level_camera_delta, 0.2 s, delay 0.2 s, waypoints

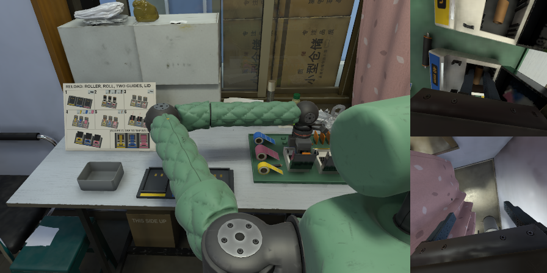R 844 449 921, 0 100 0, 100 0 -6, 110. L 334 695 842, -1 100 -7, -7 -7 -100, 22. Base. Camera 726, -2 56 83, 100 4 0

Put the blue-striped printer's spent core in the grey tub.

R499500500500500500500 L500500500500499500495 B500500500
